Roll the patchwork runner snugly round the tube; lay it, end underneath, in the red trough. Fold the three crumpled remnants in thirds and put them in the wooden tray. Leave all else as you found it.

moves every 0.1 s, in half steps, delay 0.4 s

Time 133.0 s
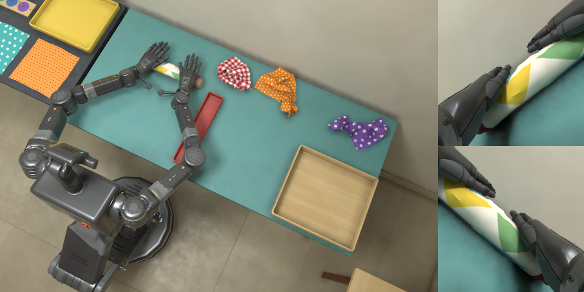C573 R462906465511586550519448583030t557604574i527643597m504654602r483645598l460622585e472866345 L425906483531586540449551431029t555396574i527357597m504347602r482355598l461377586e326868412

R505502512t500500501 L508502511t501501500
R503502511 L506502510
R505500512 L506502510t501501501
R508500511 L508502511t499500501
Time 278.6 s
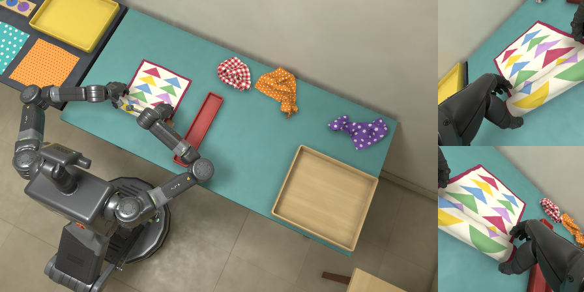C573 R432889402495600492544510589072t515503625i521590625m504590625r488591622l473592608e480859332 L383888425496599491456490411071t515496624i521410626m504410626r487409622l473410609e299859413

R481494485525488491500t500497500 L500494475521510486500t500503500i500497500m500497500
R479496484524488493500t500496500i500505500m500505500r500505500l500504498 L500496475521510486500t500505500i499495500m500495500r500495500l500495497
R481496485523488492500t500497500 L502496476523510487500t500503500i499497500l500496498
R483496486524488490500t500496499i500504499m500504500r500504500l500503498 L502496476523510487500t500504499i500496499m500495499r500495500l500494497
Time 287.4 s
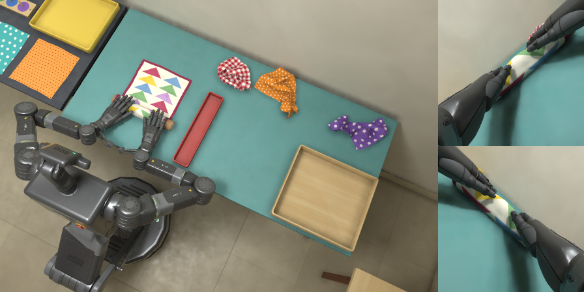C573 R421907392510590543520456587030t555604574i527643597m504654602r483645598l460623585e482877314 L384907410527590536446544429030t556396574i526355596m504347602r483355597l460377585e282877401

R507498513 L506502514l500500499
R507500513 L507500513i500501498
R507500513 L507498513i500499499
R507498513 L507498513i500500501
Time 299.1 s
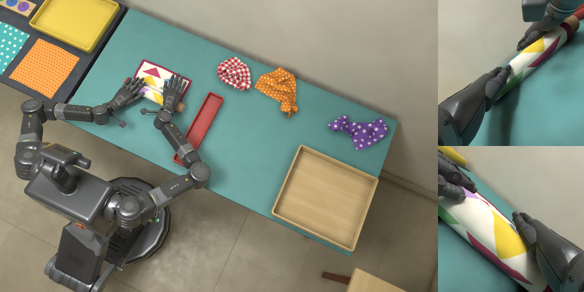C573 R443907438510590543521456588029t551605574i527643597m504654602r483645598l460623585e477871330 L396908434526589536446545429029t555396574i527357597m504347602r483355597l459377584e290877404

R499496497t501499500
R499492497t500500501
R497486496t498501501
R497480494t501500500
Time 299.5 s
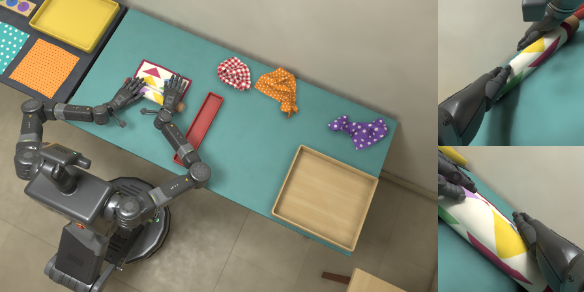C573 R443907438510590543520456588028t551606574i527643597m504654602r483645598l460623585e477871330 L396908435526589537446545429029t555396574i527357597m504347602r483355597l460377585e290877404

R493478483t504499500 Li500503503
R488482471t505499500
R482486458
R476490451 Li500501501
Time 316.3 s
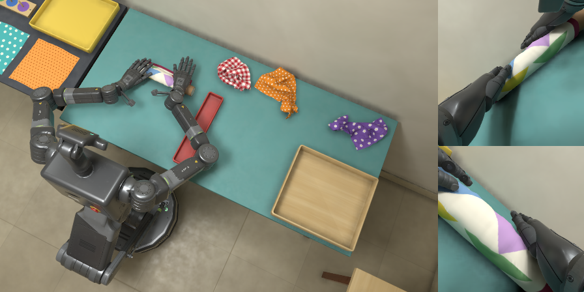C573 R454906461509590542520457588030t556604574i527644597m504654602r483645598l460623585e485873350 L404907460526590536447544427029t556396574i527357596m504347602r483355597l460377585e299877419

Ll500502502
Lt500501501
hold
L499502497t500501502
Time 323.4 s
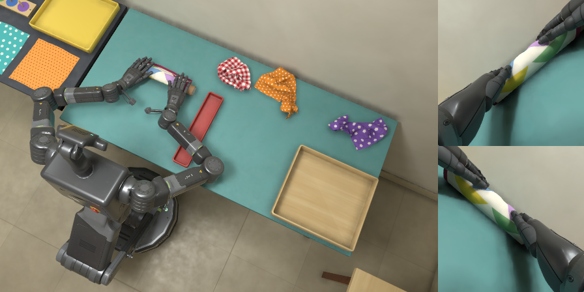C573 R448908440510590543522456587029t556604574i527643598m504654602r483645598l460623585e490878337 L405907462526590536447545428029t555396575i527357598m504347602r483355597l460378587e300877419

R507502513 L505500512t500500501i500499498l500499496
R507502513 L505500512t500501502i500498497l500497497
R505502512t501498503 L505500512i500498496l500497498
R507502513 L505500512i501497495
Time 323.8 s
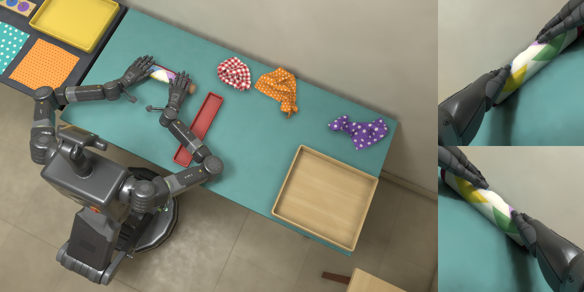C573 R449907442510589544522455587029t555605573i527643598m504654602r483645598l460623585e490878338 L406907464526590536447544428028t555395573i527357598m504347602r483355597l460380588e301877420

R507502513t502497503 L505500512i501497496
R507502513t502497503 L505500512t500502503i500498497
R506502514t501497503 L505500512i500499498
R505502512 L505502512t501502503
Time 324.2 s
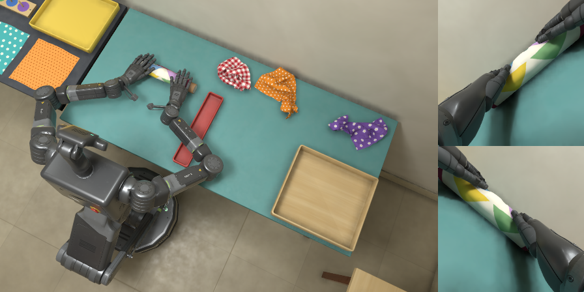C573 R450907445510589544522455587029t555605573i527643597m504654602r483645598l460623585e489878340 L407907466526590535447544427028t555395573i526358599m504347602r483355597l460377585e303876420

R505502512t501498503 L504502514t501502503
R507502513t501498503 L503502511
R507502513 L503502511t500502503
R507502513t501498503 L505502512t499502503
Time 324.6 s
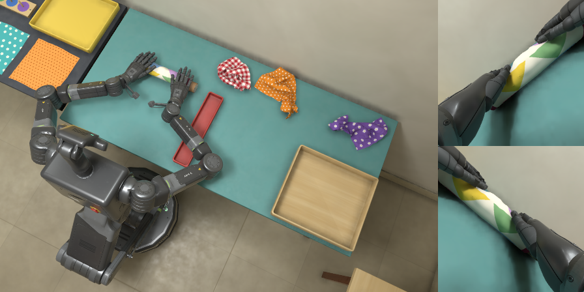C573 R452907448510589544522455587030t555604574i527643597m504654602r483645598l460623585e489877341 L408906469526590535447544427028t555396574i526359600m504347602r483355597l460377585e304876421

R507502513 L504502514
R506502514t501499502 L502502513t498501502
R504502514 L503502511t497500502
R505502512 L503502511t496500502
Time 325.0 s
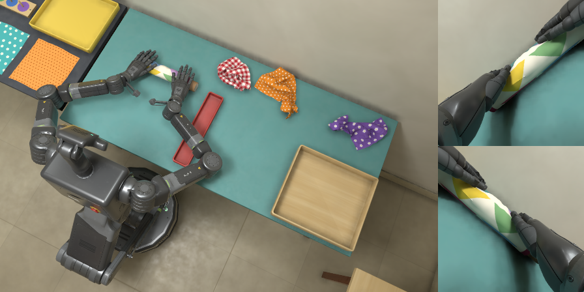C573 R453906450510589544522455587030t555603575i527643597m504654602r483645598l460623585e488877342 L409906471526590535447544427028t555396574i526359600m504347602r483355597l460377585e305876422

R507500513 L505502512t496500502
R507500513t500499501 L504502514t497500502
R507502513 L502502513
R505502512t500500501 L502500513
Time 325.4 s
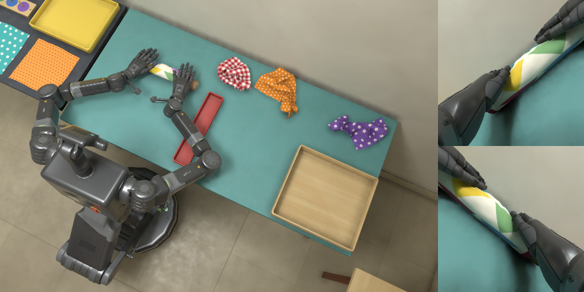C573 R454906453510589544522455587030t556603575i527643597m504654602r483645598l460623585e488876344 L410906474526590535447544427028t553396575i526359600m504347602r483355597l460377585e307876422

R505500512 L502502513t499501501
R505500512 L502502513t500501501
R507500513t499500500 L502502513t499500501
R507500513 L504502514t498499501
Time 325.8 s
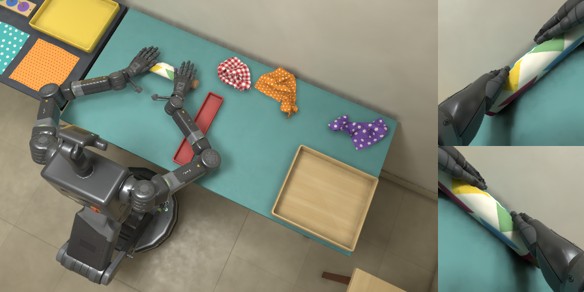C573 R455906456510590543522456587030t556603575i527643597m504654602r483645598l460623585e487876346 L412906476526590535447544427027t551395575i526359600m504347602r483355597l460377585e309875423

R507500513t499500500 L505502512
R507500513 L502500513t499500500
R505500512 L502500513t500501500
R505500512t501500500 L502500513
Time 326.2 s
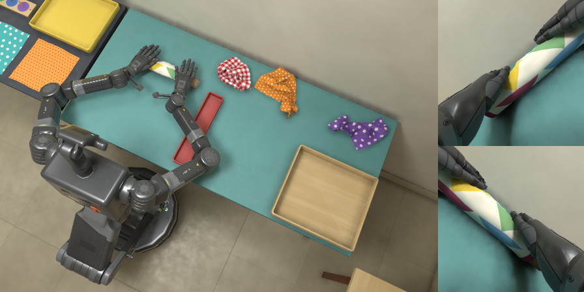C573 R456906458510590543522456587030t555604575i527643597m504654602r483645598l460623585e486875347 L413906479526590535447544427027t552396575i526359600m504347602r483355597l460377585e310875423

R505500512 L504500514
R505500512 L505502512
R507500513 L505502512t500500501
R507500513 L503500511
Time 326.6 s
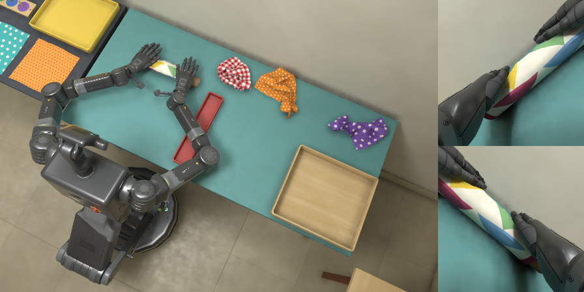C573 R458906461510590543522456587030t555604575i527643597m504654602r483645598l460623585e485875349 L414906481526590535447543427027t551395574i526359600m504347602r483355597l460377585e312875424

R505500512 L503500511
R503498511t499500500 L503500511t499500501
R504500509 L502500508
R503500506 L502500505
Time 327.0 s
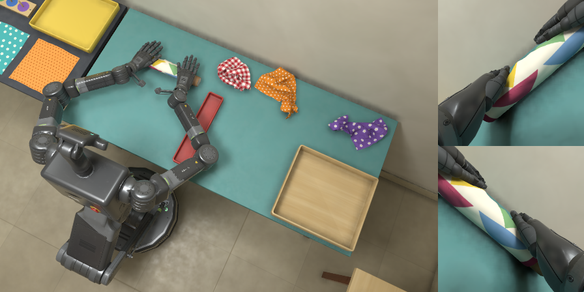C573 R459906464510590543522456587030t556604574i527643597m504654602r483645598l460623585e484874350 L415906484526590535447543427027t552395574i526359600m504347602r483355597l460377585e314874424

L501500503
hold
hold
hold
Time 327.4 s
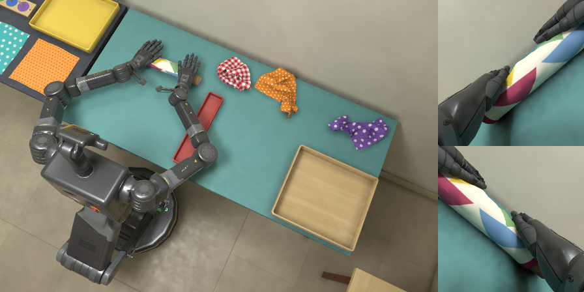C573 R460906466510590543522456587029t555604574i527643597m504654602r483645598l460623585e483874352 L416906486526590535447543427027t552395575i526359600m504347602r483355597l460377585e315874424

R498496499
R500492500
R500488500
R501484498
R503480495 Lt500501500
R506478492498502499500 Lt500501500
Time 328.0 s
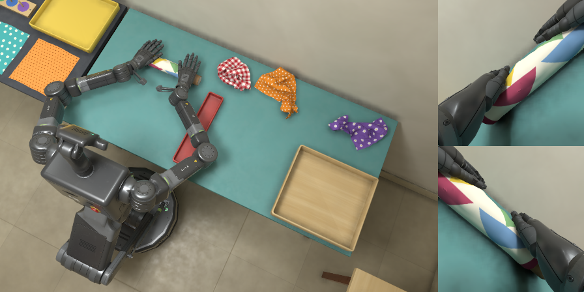C573 R460906466510590543522456587030t555604574i527643597m504654602r483645598l460623585e483874352 L416906486526590535447543427027t551395575i526359600m504347602r483355597l460377585e315874425

R513474489493504501500 Lt501500500
R519468485489506503500 Lt501500500
R527464480486506504500
R528464477484506505500 Lt499500500
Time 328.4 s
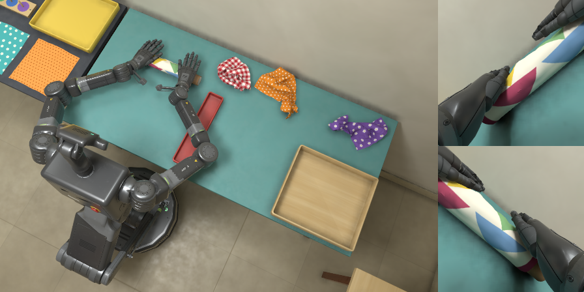C573 R460903466510590543522456587030t555604574i527643597m504654602r483645598l460623585e484873352 L416906486526590535447543427027t551395574i526359600m504347602r483355597l460377585e315874425

R530464478484506505500
R530464478486506504500 Lt499500501
R530462478485506503500 Lt499500501
R528462477484508505500
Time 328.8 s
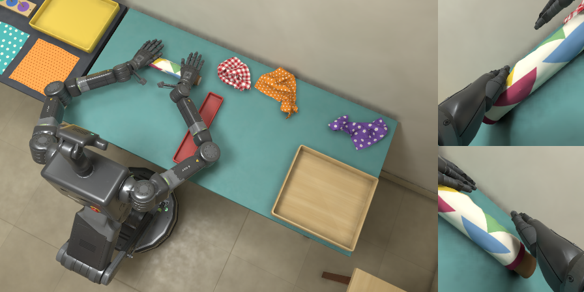C573 R465898463510593535526463589030t555604574i527643597m504654602r483645598l460623585e486868352 L416906486526590535447543427027t552395574i526359600m504347602r483355597l460377585e315874425

R525466479483508507500e508464506 Lt500500501
R524468481480510507500
R523468483480510507500
R521468482480510507500 Lt500501500
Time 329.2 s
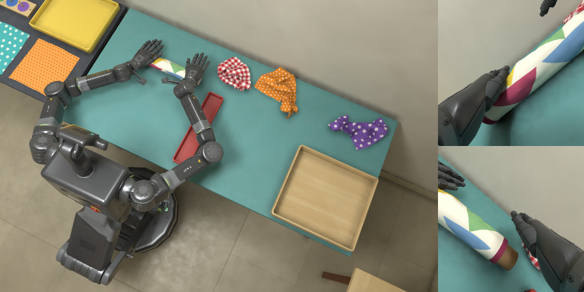C573 R471891458509596525531474592030t555604574i527643597m504654602r483645598l460623585e489862351 L416906486526590535447543427027t551395574i526359600m504347602r483355597l460377585e315874425

R518474483483508507500 L497500501
R515476485483506507500 Lt501501500
R510482490488506505500 Lt500500501
R506484492491504504500 Lt500500501
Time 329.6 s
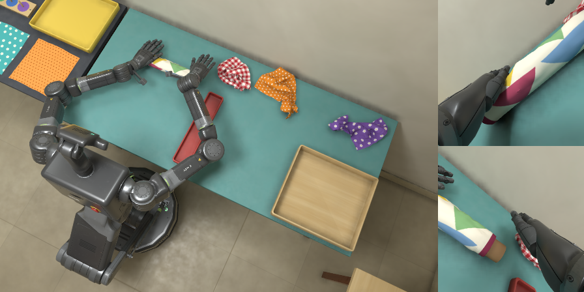C573 R475885454505599512538488592030t555604574i527643597m504654602r483645598l460623585e490856352 L416906486526590535447543427027t552395574i526359600m504347602r483355597l460377585e315874425

R506492494 Lt499500501
Lt499500500
hold
hold
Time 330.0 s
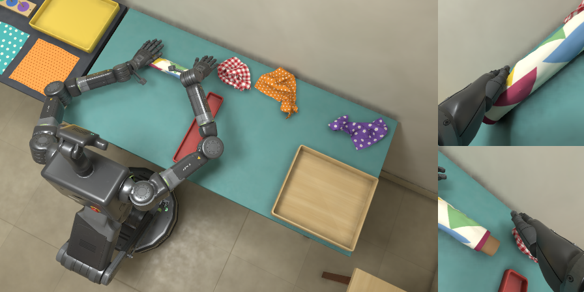C573 R478881451501600501542499591030t555604574i527643597m504654602r483645598l460623585e490851354 L416906486526590535447543427027t552395574i526359600m504347602r483355597l460377585e315874425

hold
Rt511492504i499496505m500497502
Rt523467521i497489512m500489510r501494506l500499501
Rt514438538i496473522m499475518r502487512l503494507 Lt499500501
Rt479416545i496472520m499463519r504476518l508488513
Rt441416529m500467512r504475515l510486513 Lt500500501
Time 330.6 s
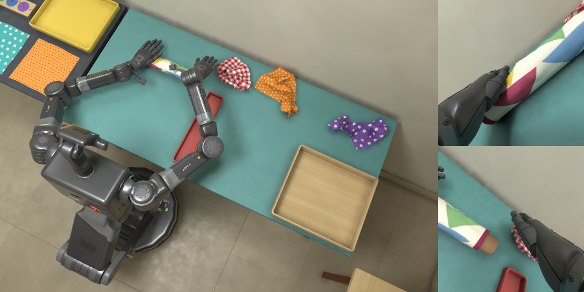C573 R479881451500600500542500591030t555604574i527643597m504654602r483645598l460623585e490851354 L416906486526590535447543427027t551395574i526359600m504347602r483355597l460377585e315874425

Rt447446511i498487506m500480505r502484509l507491508 Lt501501501
Rt468472498i499493503m500492501r501486505l503496503
Rt488490497l502496503
hold
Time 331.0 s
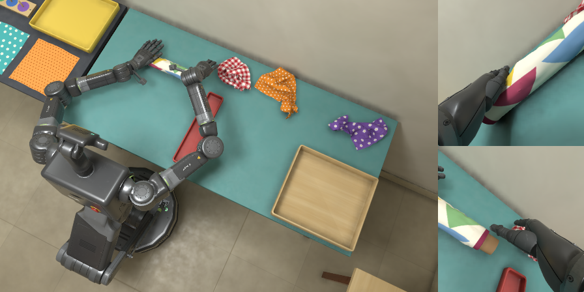C573 R479881451500600500542500591064t571544613i523619618m504627621r485631610l464617592e490851354 L416906486526590535447543427027t551395574i526359600m504347602r483355597l460377585e315874425

Rt498501500i500497501m500497500r500496501l501497502
R499500497l500498501 Lt499500500
Rt500507501m500497500r500496500
R502504496i500494501m500495500r500495500l500496502
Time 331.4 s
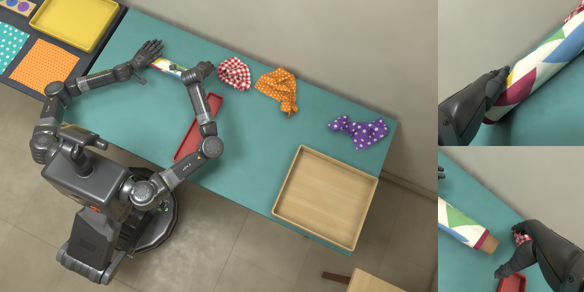C573 R479881451500600500542500591096t517489623i521606624m504607625r487608621l471605602e490851354 L416906486526590535447543427027t551395574i526358600m504347602r483355597l460377585e315874425

R502506496500502500500t500507500i500494500m500492500r500493500l500496502 Lt501500501
R503508495t500506500i500495500m500495500l500495502
R503506495t500506500i500495500m500493500r500493500l500495502
R505506496t500507500i500490500m500490500r500490500l500495502
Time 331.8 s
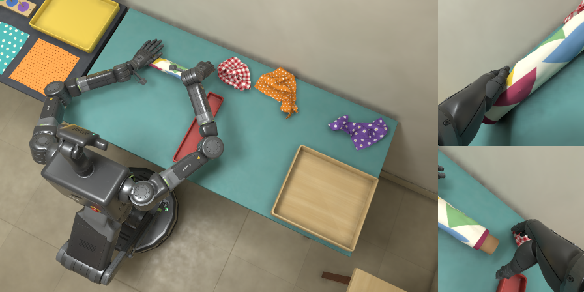C573 R479881451500600500542500591096t515492624i521604625m504604625r487604622l472601604e490851354 L416906486526590535447543427027t551395574i526358600m504347602r483355597l460377585e315874425

R502506496t500509500i500493500m500493500r500493500l500495501 Lt499501500
R502508496t500506500i500491500m500491500r500491500l500496500
R502508496500502500500t500507500m500493500r500493500l500495500 Lt501501500
R502508496t500510500i500490500m500489500r500489500l499496500 Lt501500501
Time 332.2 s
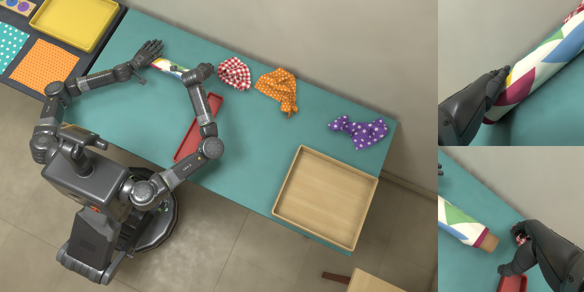C573 R479883450500600500543500590081t515500624i521596625m504596625r488596622l473592608e490852353 L416906486526590535447543427027t553395574i526358599m504347602r483355597l460377585e315874425

R500508496t500504500i500499500m500499500r500495500 Lt499499501
R499512497t500507500i500497500m500499500r500496500l500496500 Lt499500501
R499514497t500502500i500496500m500496500r500497500
R499514497t500507500i500489500m500489500r500495500l500496500 Lt499500500
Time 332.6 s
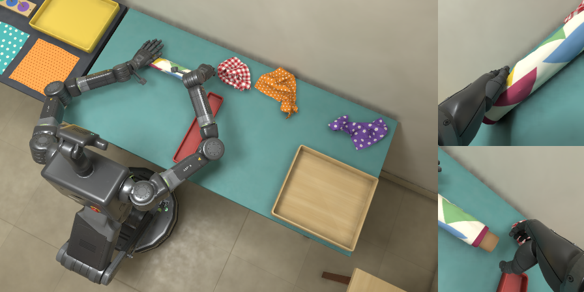C573 R480884450500600500544500590061t515509624i521585626m504584625r488585622l473585609e490853353 L416906486526590535447543427027t551395574i526358599m504347602r483355597l460377585e315874425

R499516497i500488500m500488500r500495500l500494500 Lt502501500
R498516499t500509500i500494500m500495500r500495500l500491500
R498516499t500505500i500494500m500495500r500495500l500494500
R498516499i500495500m500495500r500495500l500495500
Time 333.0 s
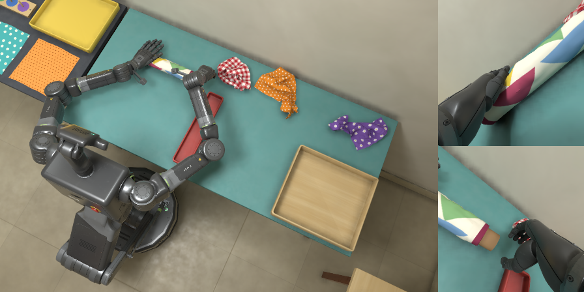C573 R480887449500600500544500590048t515517624i521579626m504580625r488578622l473580609e491854352 L416906486526590535447543427027t551395575i526358599m504347602r483355597l460377585e315874425

R499516497t499503500i500494500m500495500r500495500l500495500
R499516497t499503500m500495500r500495500l500495500
R499512497t500504500i500497500m500496500r500495500l500495500 Lt500501500
R498510499t500504500r500495500
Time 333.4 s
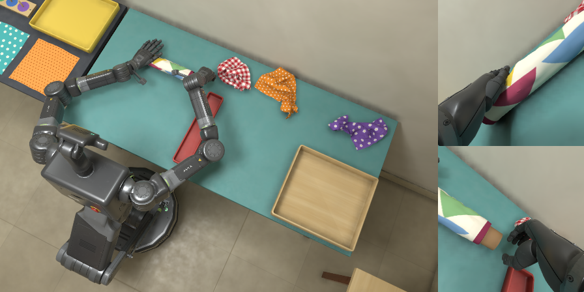C573 R480891449500600500544500590029t516525624i521568626m504569625r488571622l472571609e491856352 L416906486526590535447543427027t552395574i526358599m504347602r483355597l460377585e315874425

R498504499t500504500r500497500 Lt499500500i500498497
R498502499t500503499i500498499m500499499 Lt501500501
Rt501507498i500496498m500498499e500494500
Rt500501500i501500500m500500501
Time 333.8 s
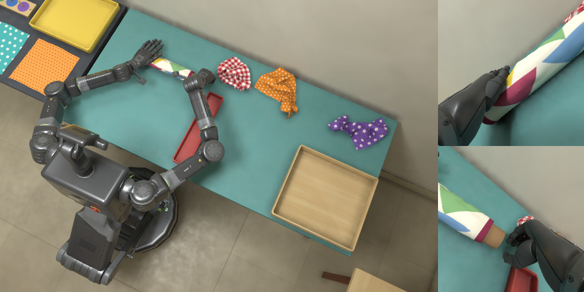C573 R480894449500600500544500590020t515528624i521562626m504563625r488565622l472566609e490858351 L416906486526590535447543427027t551395574i526358599m504347602r483355597l460377585e315874425

R501496498i500502501m500501501
hold
Ri500501500
hold
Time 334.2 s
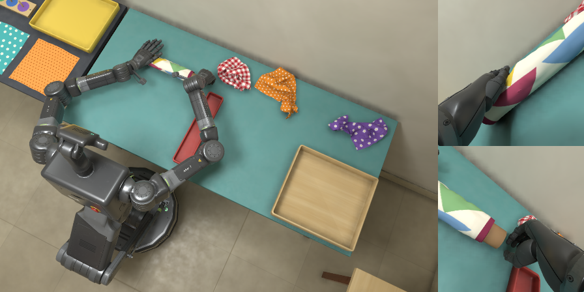C573 R480895449500600500544500590012t515533623i521559625m504561625r488562622l472564609e490858351 L416906486526590535447543427027t551395574i526359600m504347602r483355597l460377585e315874425

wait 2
R498498499
R496498500
R493498501
R492498502
R492498502
R492498502
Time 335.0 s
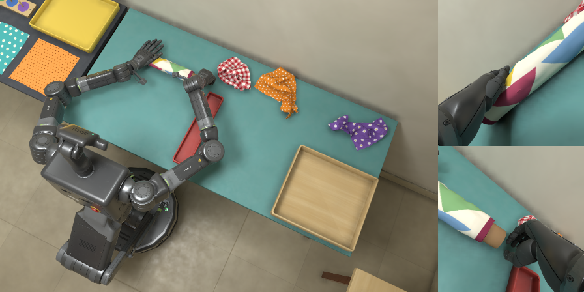C573 R480895449500600500544500590014t515532624i521561625m504561626r488562622l472564609e491857351 L416906486526590535447543427027t551395574i526359600m504347602r483355597l460377585e315874425

R492498502 Lt500501500
R493498501 Lt500501500
R493496501 Lt501500500
R493496501 Lt501500500
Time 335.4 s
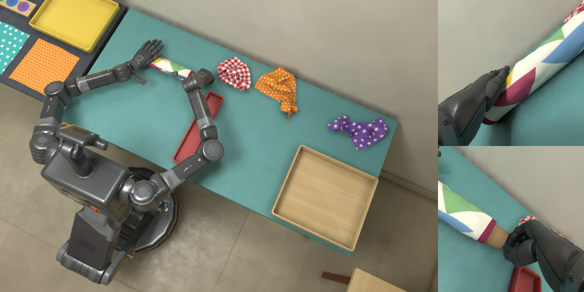C573 R479895450500600500544500590014t515532624i521561625m504561626r488562622l472564609e490857352 L416906486526590535447543427027t551395574i526359600m504347602r483355597l460377585e315874425

R495498502
R492498502
R490498502
R490498502
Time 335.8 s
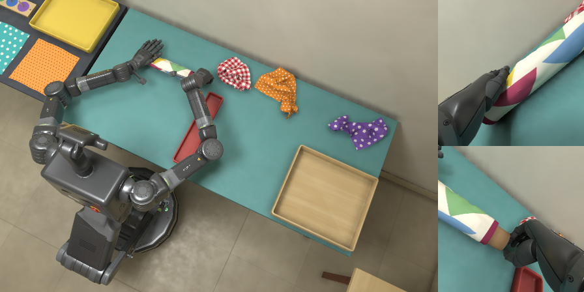C573 R478895450500600500544500590014t515532624i521561625m504561626r488562622l472564609e489857353 L416906486526590535447543427027t551395574i526359600m504347602r483355597l460377585e315874425

R490498502 Lt501500500
R489498503
R489498503 Lt501501501
hold
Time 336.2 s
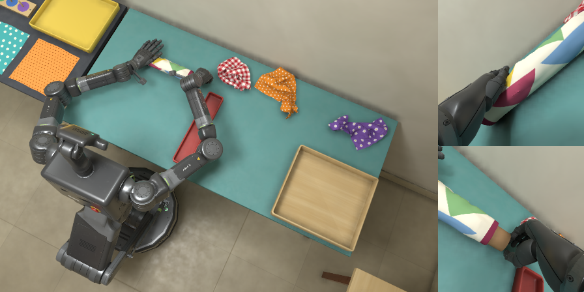C573 R477895451500600500544500590014t515532624i521561625m504561626r488562622l472564609e489857353 L416906486526590535447543427026t550394574i526359600m504347602r483355597l460377585e315874425

R493496501
R493496501
Lt501500500
hold
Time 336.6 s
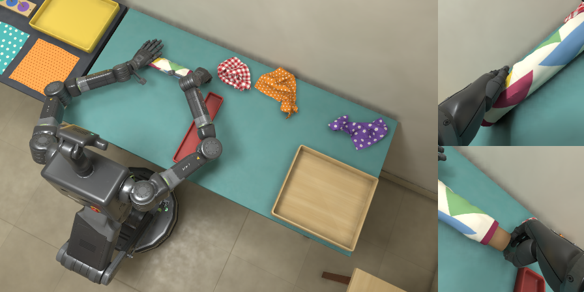C573 R476895451500600500544500590014t515532624i521561625m504561626r488562622l472564609e488858354 L416906486526590535447543427026t550394574i526359600m504347602r483355597l460377585e315874425

R496498500
Lt502501500
hold
hold
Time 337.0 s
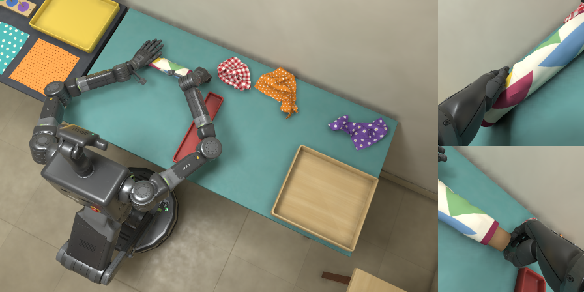C573 R475895451500600500544500590014t515532624i521561625m504561626r488562622l472564609e488857354 L415906486526590535447543427026t549394574i526359600m504347602r483355597l460377585e315874425

R498496499m500501500r500501500l500501500 Lt501500501
R502494496t500498501i501502501m500502500r500502500l500502500 Lt500500501
R506490497 Lt501501501
R510488494t500497500i501503500m500502500r500502500l500502500
R507484495t500497500i500503500m500503500r500503500l500503500
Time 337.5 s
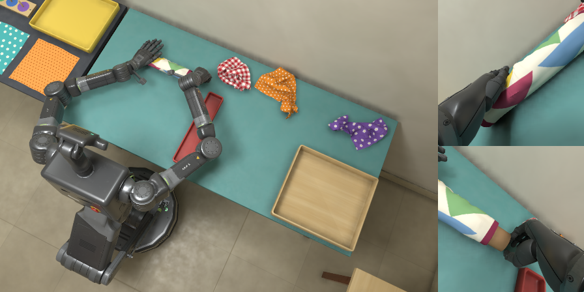C573 R475895452500600500544500590014t515532624i521561625m504561626r488562622l472564609e488858354 L415906486526590535447543427026t550395574i526359600m504347602r483355597l460377585e315874424

R504482497t500499500i499501500m500501500r500501500l500501500 Lt502501500
R499476502t500495500i499505500m500505500r500505500l500505500
R495472504t500499500i500501500m500501500r500501500l500501500
R491466504t500494500i500506500m500506500r500506500l501506500 Lt501500500
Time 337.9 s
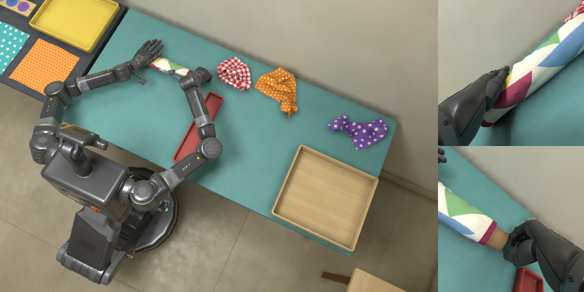C573 R476894451500600500544500590019t515530625i522564626m504564626r488564622l472566609e488857354 L416906486526590535447543427027t550395575i526359600m504347602r483355597l460377585e315874425

R491466504502498501500t500499500i500501500m500501500r500501500l501501500 Lt499500500
R488468505t500494500i500506500m500506500r500506500l500506500 Lt500500501
R486470509t500499500i500500499m500501500r500501500l500501500 Lt501500500
R477474513t500494500i500505500m500506500r500506500l500506500
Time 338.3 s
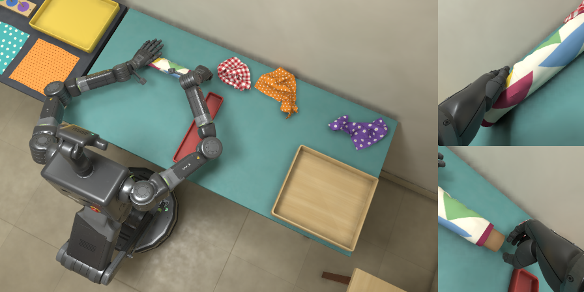C573 R476890452500600500544500590026t515526625i521568626m504567626r488568622l472570610e488855355 L415906486526590535447543427027t551395574i526359600m504347602r483355597l460377585e315874425

R466480516t500499500i500501500m500501500r500501500l500501500 Lt501501500
R456488522t500494500i500506500m500506500r500505500l500506500e475488530
R450494525t500499500i500501500m500501500r500501500l500501500e469488533
R447496526t500494500i500506500m500505500r500506500l500505499 Lt500500501
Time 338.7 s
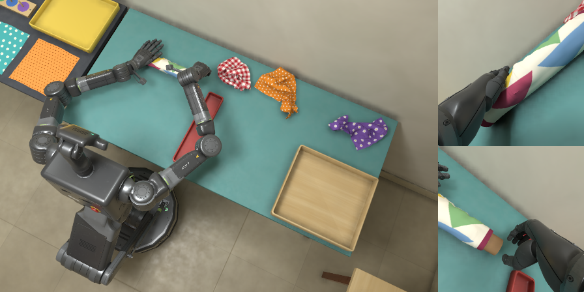C573 R474884453500600500543500590035t515522625i521572626m504572626r488572622l472574610e487853357 L416906486526590535447543427027t550395574i526359600m504347602r483355597l460377585e315874425

R445496527t500499500i500501500m500501500r500501500l500501499 Lt499500501
R445496527t501494500i500506500m500506500r500506500l500506500 Lt500500501
R445496527t501499500i500501500m500501500r500501500l500501500 Lt501501500
R445496527t500494500i500506500m500506500r500506500l500505500
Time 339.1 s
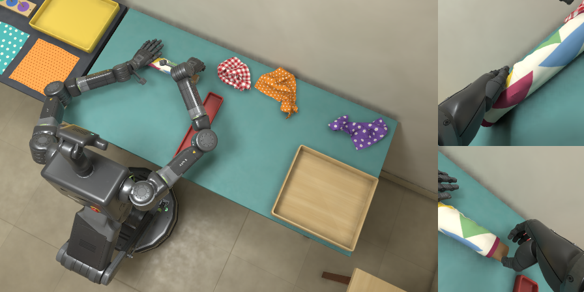C573 R467882457500600500543500590043t515518625i521576626m504577626r487576622l472579610e483850362 L415906486526590535447543427027t550395574i526358600m504347602r483355597l460377585e315874425

R445496527t500498500i500501500m500501500r500501500l500501500
R446496525t500493500i500506500m500506500r500506500l500506500
R448498524t500497500i500502500m500502500r500502500l500502500
R454502523t500493500i500507500m500507500r500507500l501505499
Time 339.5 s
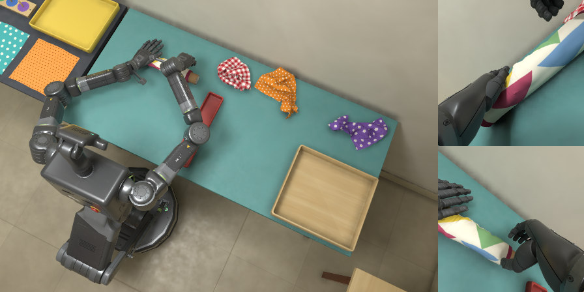C573 R456881463500600500543500590052t515514625i521580626m504581626r487581622l472583609e475849369 L416906486526590535447543427027t550394574i526358599m504347602r483355597l460377585e315874424

R460506519t500497500i500503500m500503500r500503500l501502499
R470510513t500492500i500508500m500508500r500508500l500506498
R477514508t500493499i500507499m500507499r500507500l500506498e481500510
R486518504
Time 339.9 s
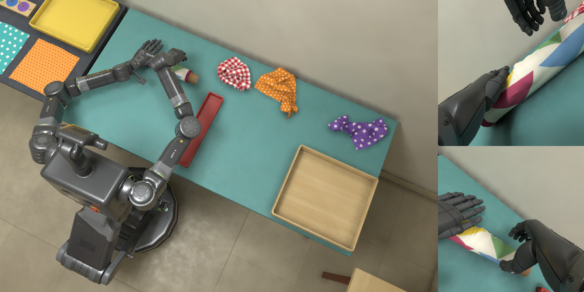C573 R445881469500600500543500590062t515508625i521585626m504585626r487586622l472588609e466848375 L415906486526590535447543427027t550395574i526358599m504347602r483355597l460377585e315874424

R492520502m500502500
R495520502t500499500
R496520498
R499520497
